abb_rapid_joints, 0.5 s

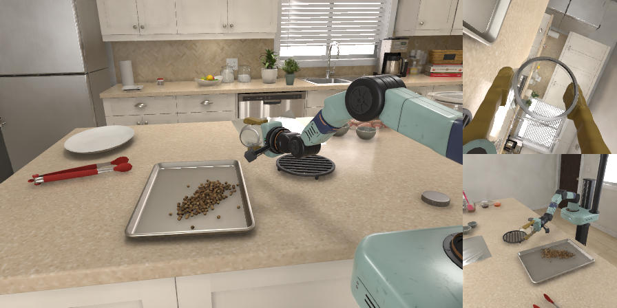R joints -21 64 74 0 -39 -95, 610 212 124, 92 35 -15, 11 13 99, 67. Torso joints 769. Camera -205 369 375, 93 -11 -35, -12 -99 -2
MoveAbsJ [-21.2,63.8,73.8,0.3,-39.1,-95.1], vmax, fine, tool0;
g_MoveTo 67.5;
Set_torso [769.4];

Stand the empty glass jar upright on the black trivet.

MoveAbsJ [-14.3,57.9,72.0,0.5,-18.8,-57.6], vmax, fine, tool0;
g_MoveTo 58.0;
